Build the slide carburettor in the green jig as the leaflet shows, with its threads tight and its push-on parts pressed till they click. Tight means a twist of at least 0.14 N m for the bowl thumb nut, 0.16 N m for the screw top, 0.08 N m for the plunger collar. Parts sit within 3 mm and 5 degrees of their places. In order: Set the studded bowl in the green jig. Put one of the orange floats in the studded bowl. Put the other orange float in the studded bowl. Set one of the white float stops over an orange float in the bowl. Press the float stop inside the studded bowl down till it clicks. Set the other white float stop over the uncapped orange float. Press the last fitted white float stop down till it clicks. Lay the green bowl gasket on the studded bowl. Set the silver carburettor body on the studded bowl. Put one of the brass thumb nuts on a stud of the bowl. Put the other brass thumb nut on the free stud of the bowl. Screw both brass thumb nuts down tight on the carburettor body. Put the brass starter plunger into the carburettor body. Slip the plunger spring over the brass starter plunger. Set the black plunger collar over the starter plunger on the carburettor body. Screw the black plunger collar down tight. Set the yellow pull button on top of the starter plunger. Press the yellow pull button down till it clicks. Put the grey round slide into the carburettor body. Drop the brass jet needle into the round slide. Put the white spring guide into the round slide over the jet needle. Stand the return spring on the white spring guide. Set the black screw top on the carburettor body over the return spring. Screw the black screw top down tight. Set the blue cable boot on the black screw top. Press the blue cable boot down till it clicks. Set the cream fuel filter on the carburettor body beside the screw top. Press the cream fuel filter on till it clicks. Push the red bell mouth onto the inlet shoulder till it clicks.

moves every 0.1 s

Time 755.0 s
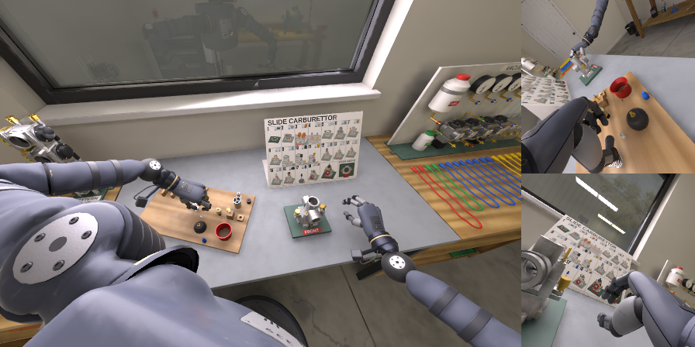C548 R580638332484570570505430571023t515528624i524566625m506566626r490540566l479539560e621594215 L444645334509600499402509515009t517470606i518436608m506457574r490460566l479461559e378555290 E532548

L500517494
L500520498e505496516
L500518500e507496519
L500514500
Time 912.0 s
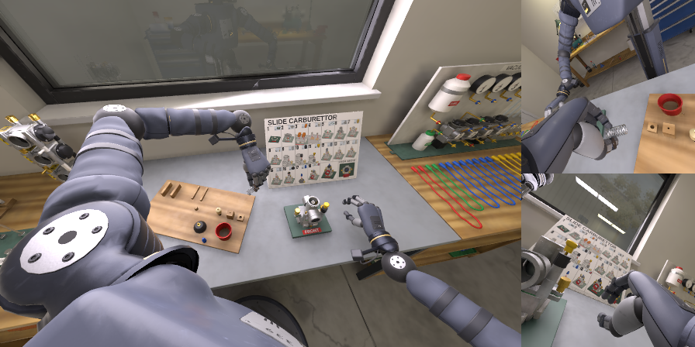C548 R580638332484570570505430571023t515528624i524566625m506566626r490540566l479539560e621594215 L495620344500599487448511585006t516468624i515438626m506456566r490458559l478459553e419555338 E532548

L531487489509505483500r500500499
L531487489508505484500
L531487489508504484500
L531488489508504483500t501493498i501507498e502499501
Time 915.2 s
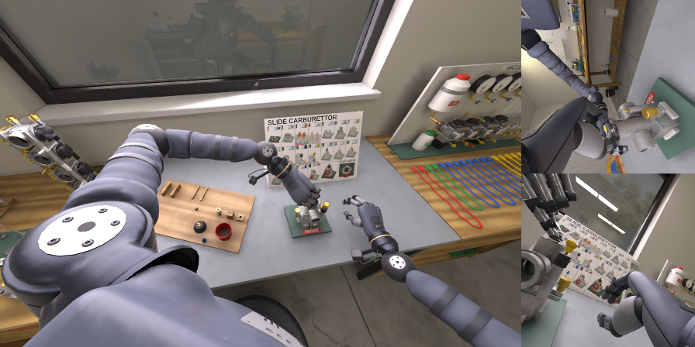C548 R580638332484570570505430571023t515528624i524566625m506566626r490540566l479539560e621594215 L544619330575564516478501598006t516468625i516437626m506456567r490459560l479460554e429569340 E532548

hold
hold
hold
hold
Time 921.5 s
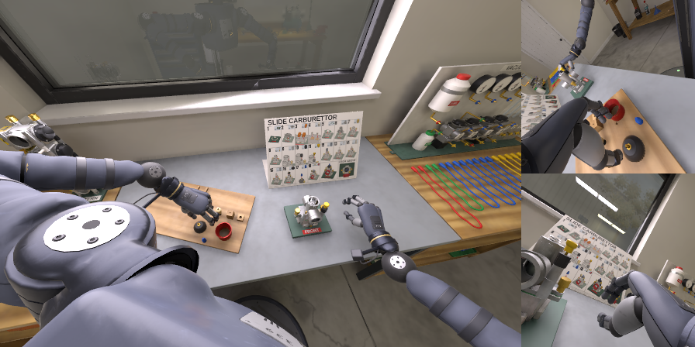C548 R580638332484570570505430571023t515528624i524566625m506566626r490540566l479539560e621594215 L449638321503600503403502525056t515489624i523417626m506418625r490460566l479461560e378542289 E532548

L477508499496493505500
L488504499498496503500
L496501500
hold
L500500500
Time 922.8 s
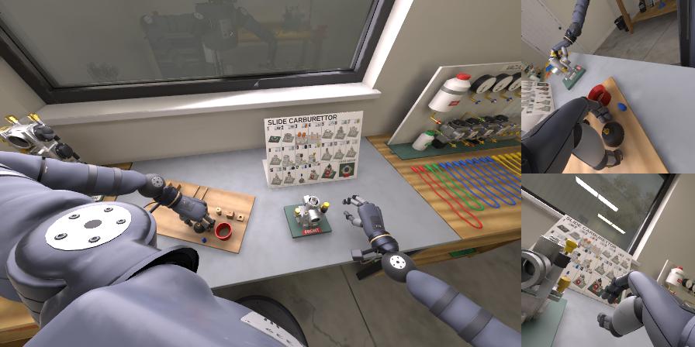C548 R580638332484570570505430571023t515528624i524566625m506566626r490540566l479539560e621594214 L445650321500600500402500520056t515489624i523417626m506418625r490460566l479461560e379545293 E532548

hold
hold
Lt500496500i500504500m500504500
Lt500495500m500505500
Lt500495500i500505500m500505500
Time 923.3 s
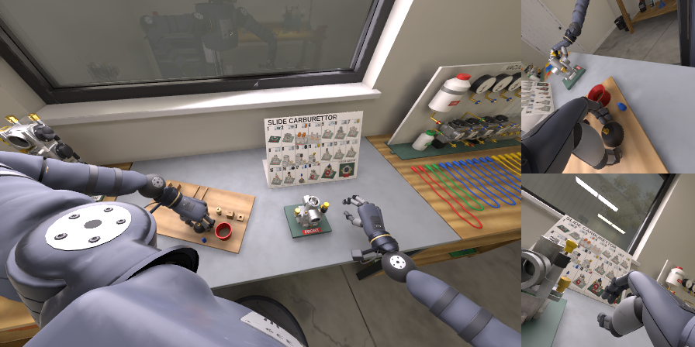C548 R580638332484570570505430571023t515528624i524566625m506566626r490540566l479539560e621594215 L445650321500600500402500520049t515486624i523421626m506422625r490460566l479461560e379545294 E532548

Lt500496500i500505500m500505500
Lt500496500i500505500m500505500
Lt500496500i500506500m500505500
Lt500496500i500506500m500505500
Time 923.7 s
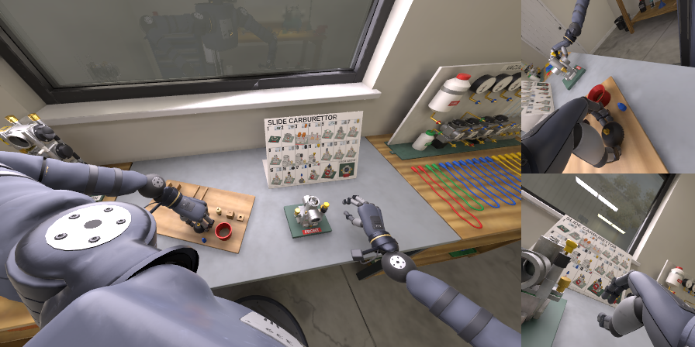C548 R580638332484570570505430571023t515528624i524566625m506566626r490540566l479539560e621594215 L445650321500600500402500520042t515483625i524426626m506427625r490460566l479461560e379545294 E532548

Lt500499500i500501500m500501500
Lt501490499i500504499m500503499r500500498l500500499
Lt501482496i499507498m500506497r500500497l500500497
Lt502477495i499511498m500509497
Li499511498m500510497r500500497l501500497
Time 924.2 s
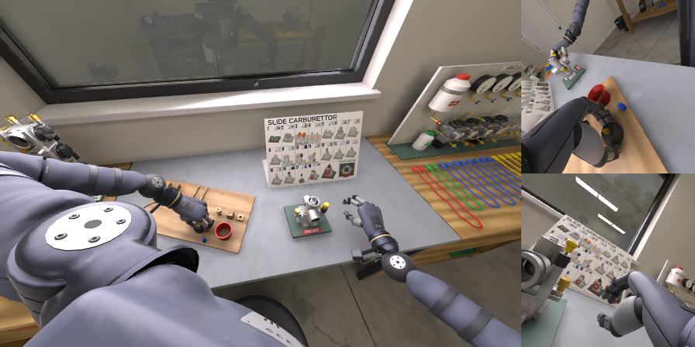C548 R580638332484570570505430571023t515528624i524566625m506566626r490540566l479539560e621594214 L445650321500600500402500520039t515480624i524427626m506427625r490460564l479461557e379545294 E532548

Lt502478495i499513497m500512497r500500497l501499498
Ll501499498
Lr500500497l500500498
L500499500
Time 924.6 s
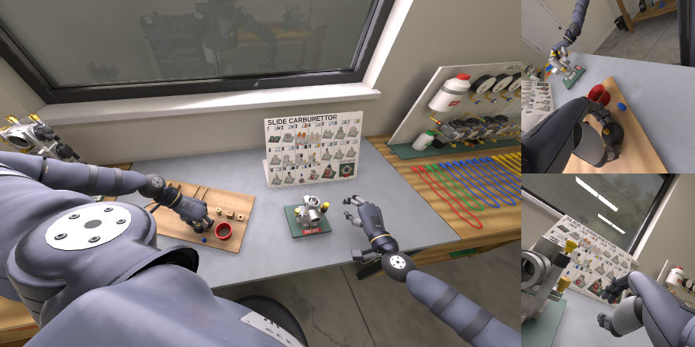C548 R580638332484570570505430571023t515528624i524566625m506566626r490540566l479539560e621594215 L445650321500600500402500520038t515481624i524428625m507428625r490460560l479460554e379545294 E532548

L500491500r500500497l500500498
L501482501
L506474505
L512471509500499500500m499510497r500499498l500499498
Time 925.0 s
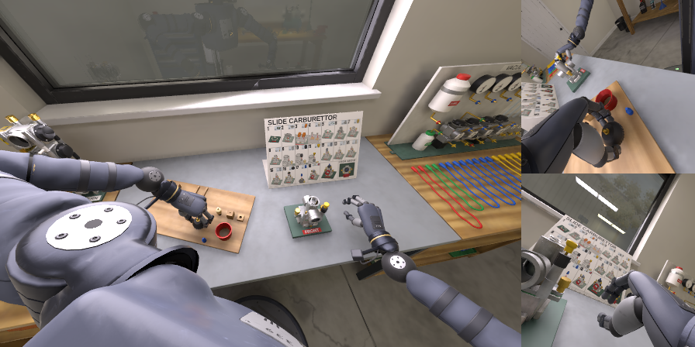C548 R580638332484570570505430571023t515528624i524566625m506566626r490540566l479539560e621594215 L446643322500600501402500520038t515481624i524428625m507428625r491460558l479460553e378543291 E532548

L515477512499492500500
L516486514499485500500
L520491518500482500500r499498499l500499499
L525490523501481500500
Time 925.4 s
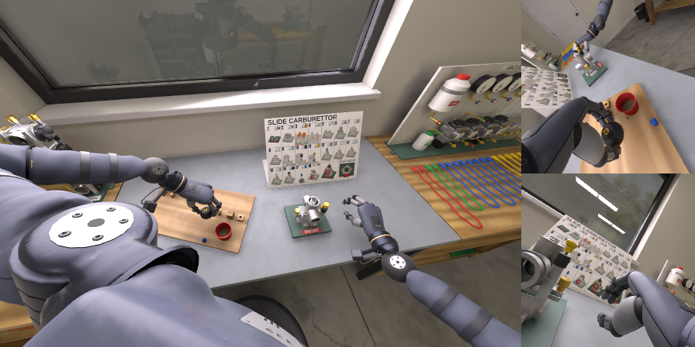C548 R580638332484570570505430571023t515528624i524566625m506566626r490540566l479539560e621594215 L454635329500600500400500499038t515481624i524428625m506428625r490458556l478459551e379542291 E532548

L529490525500481500500
L530490526500480500500
L530489525500480500500
L530489525500480499500
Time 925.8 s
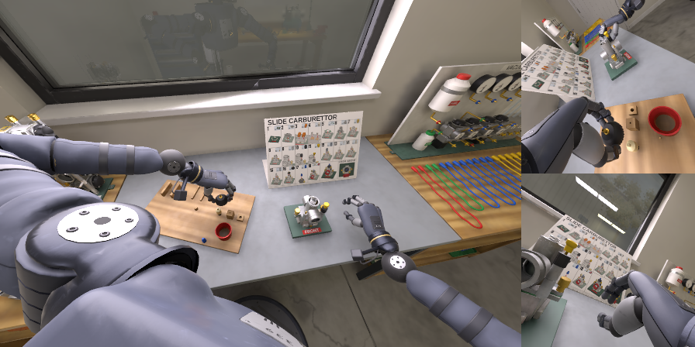C548 R580638332484570570505430571023t515528624i524566625m506566626r490540566l479539560e621594214 L467631340499600500404499471038t515481624i524428625m506428625r490458556l478458551e382544300 E532548

L529489525500480500500
L529489525500480500500
L530489523501480500500
L530489520501480500500
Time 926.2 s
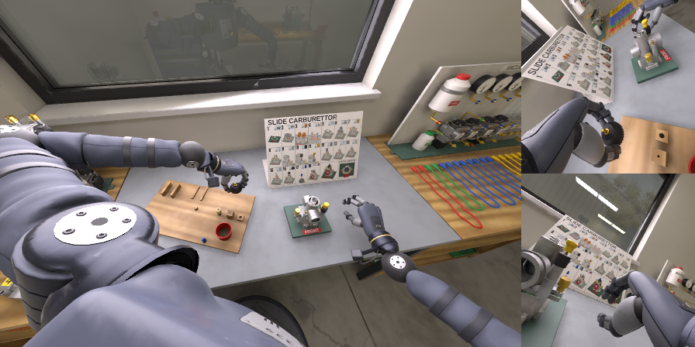C548 R580638332484570570505430571023t515528624i524566625m506566626r490540566l479539560e621594214 L479626350499600500417499445038t515481624i524428625m506428625r490458556l478458551e387551309 E532548

L530489516500481500500
L531489513500481500500
L531489508501480500500e525513528
L532489504501480500500
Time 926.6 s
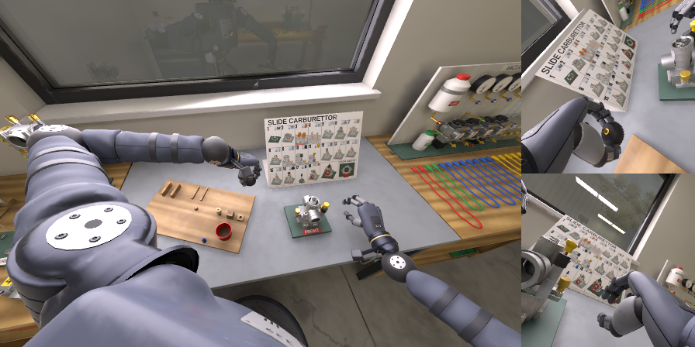C548 R580638332484570570505430571023t515528624i524566625m506566626r490540566l479539560e621594214 L491623354499600500433499426038t515481624i524428625m506428625r490458556l478458551e397558321 E532548

L532489500501480500500
L532490495500481500500
L533489492500481500500
L533490488500481500500
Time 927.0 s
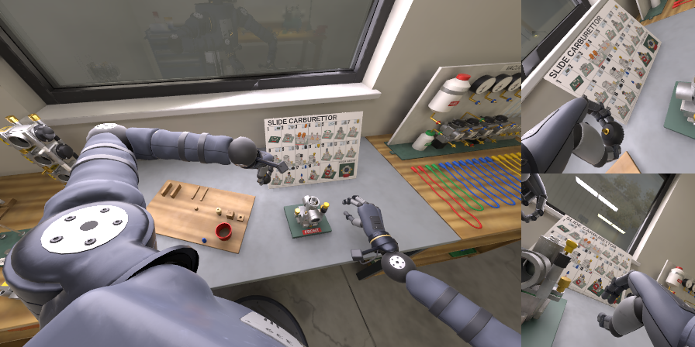C548 R580638332484570570505430571023t515528624i524566625m506566626r490540566l479539560e621594214 L506618353500600500459500409038t515481624i524428625m506428625r490458556l478458551e412564333 E532548

L533490485500480500500
L533490482500480500500e557511522
L533489481500481500500e561508518
L533490480500481501500e562506514
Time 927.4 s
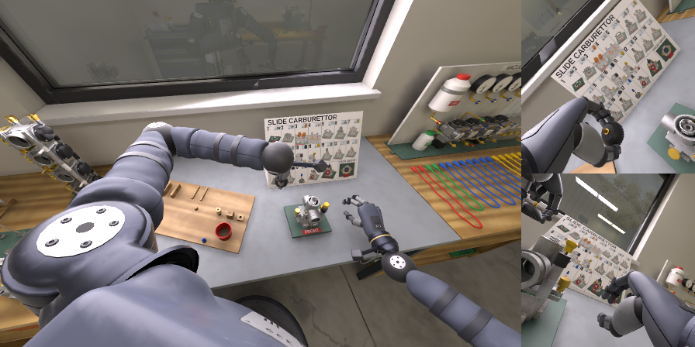C548 R580638332484570570505430571023t515528624i524566625m506566626r490540566l479539560e621594214 L520613345500600500487500401038t515481624i524428625m506428625r490458556l478458551e436569342 E532548

L534490479500481501500e565500510
L534490480500481501500e564489507
L534489480500481500500e561477504
L533489481500481500500e559464500
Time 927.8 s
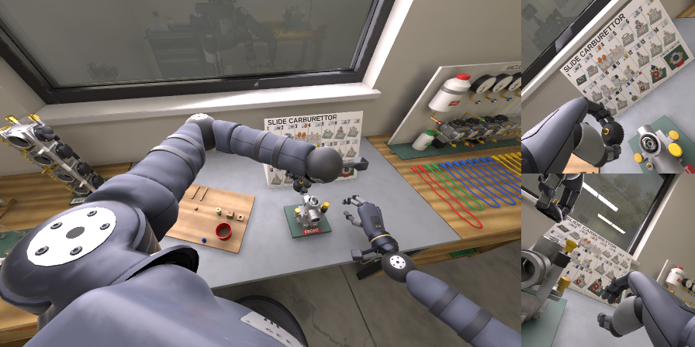C548 R580638332484570570505430571023t515528624i524566625m506566626r490540566l479539560e621594214 L533609338500600500512500401038t515481624i524428625m506428625r490458556l478458551e463565345 E532548

L527492484500481500500e551462496
L521497487500482500500e541470493
L517509489499489500500e530479493
L515519491499495499500e524486493
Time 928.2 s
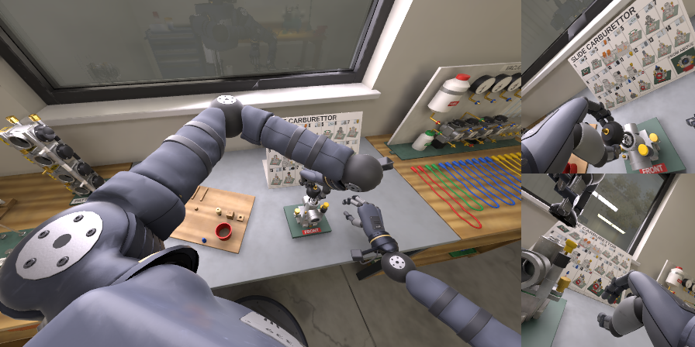C548 R580638332484570570505430571023t515528624i524566625m506566626r490540566l479539560e620594215 L543609332499600500534500406038t515481624i524428625m506428625r490458556l478458551e481552343 E532548

L508521495e514490495
L503516499500500500500e506491498
L500509500e503496499
Le500498500
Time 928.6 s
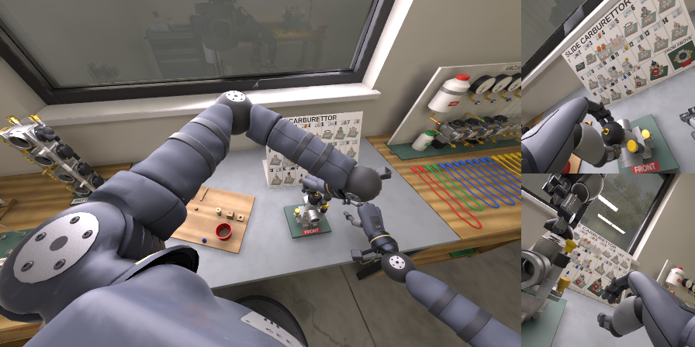C548 R580638332484570570505430571023t515528624i524566625m506566626r490540566l479539560e620594214 L546616330499600500536500407038t515481624i524428625m506428625r490458556l478458551e486549341 E532548

hold
hold
L500502500e500497500
L500505500500500499500e500495500
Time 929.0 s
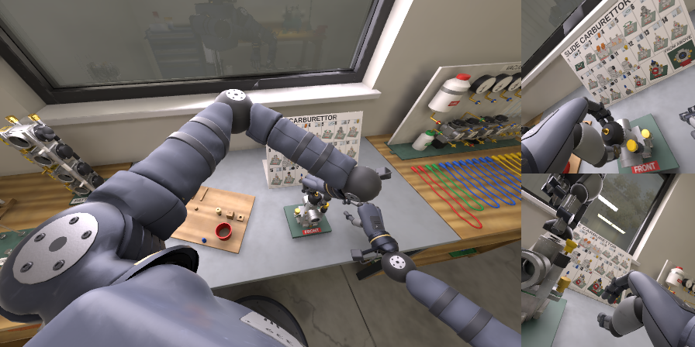C548 R580638332484570570505430571023t515528624i524566625m506566626r490540566l479539560e621594214 L546617330500600500536500407038t515481624i524428625m506428625r490458556l478458551e486548341 E532548

L500507500e502495499
L500507500e504496498
L500508500
L500507500500501500500
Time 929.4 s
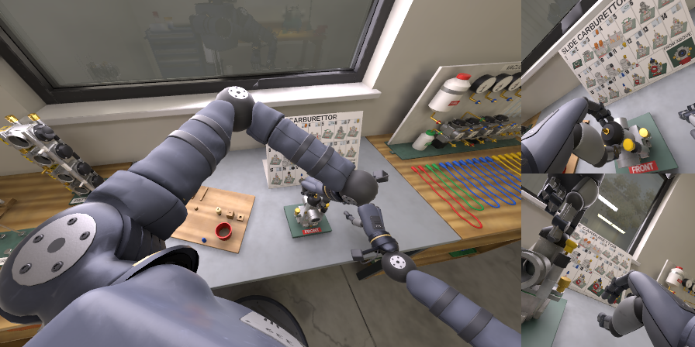C548 R580638332484570570505430571023t515528624i524566625m506566626r490540566l479539560e621594214 L546620330500600500536500407038t515481624i524428625m506428625r490458556l478458551e487547341 E532548

L499505500500503500500
L500502500500508500500
L500502500500523500500
L500502500500539500500
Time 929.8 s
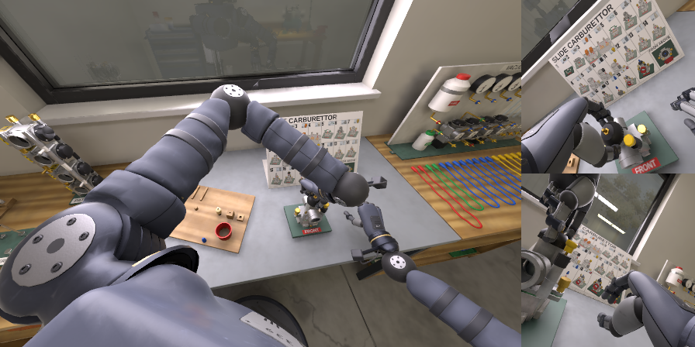C548 R580638332484570570505430571023t515528624i524566625m506566626r490540566l479539560e621594215 L546620331500600500513500401038t515481624i524428625m506428625r490458556l478458551e484546342 E532548

L500502500500547500500
L500502500500549500500
L500502500500549500500e456491508
L500502500500549500500
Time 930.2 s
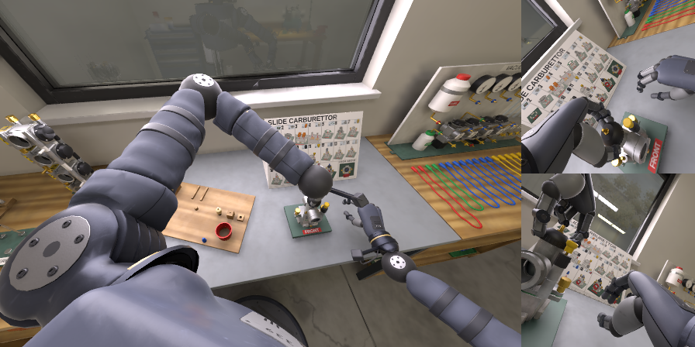C548 R580638332484570570505430571023t515528624i524566625m506566626r490540566l479539560e621594215 L546620331500600500446500416038t515481624i524428625m506428625r490458556l478458551e468542345 E532548

L499502500500549500500e460491502
L499502500500549500500
L499502499500548500500i497512497m501510497r500499500e475483498
L499503499500545500500
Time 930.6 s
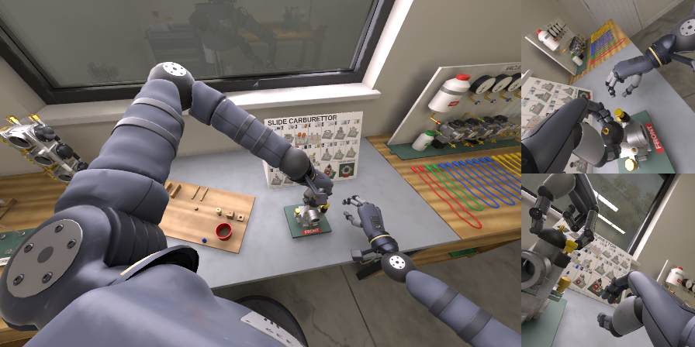C548 R580638332484570570505430571023t515528624i524566625m506566626r490540566l479539560e621594214 L546621330499600500405500470038t515481624i523427625m506428625r490457556l478458551e455537345 E532548

L499502500500530499500
hold
hold
hold
L500502500500498500500t500486498i499508499m500506499
